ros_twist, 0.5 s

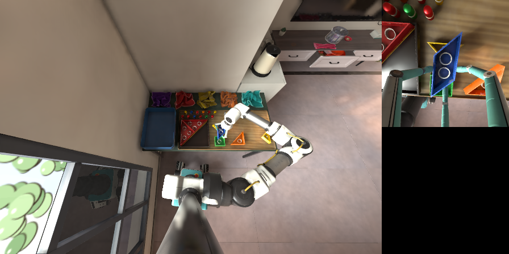R 451 -215 819, 0 0 -100, -34 -94 0, 61, tips 0 -40 199, 32 18 199, -30 17 199. Base. Camera 77 -4 1830, 36 5 -93, 11 -99 -1

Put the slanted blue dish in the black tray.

twist: {linear: {x: 0.007, y: 0.186, z: -0.006}, angular: {x: 0.00, y: 0.00, z: 0.00}}
gripper: {position: 0.046}
thumb: {thumb_x: 0.000, thumb_y: 0.000, thumb_z: 0.000}
index: {index_x: 0.002, index_y: -0.001, index_z: 0.000}
middle: {middle_x: -0.002, middle_y: -0.001, middle_z: 0.000}
cmd_vel: {linear: {x: 0.000, y: 0.000}, angular: {z: 0.000}}
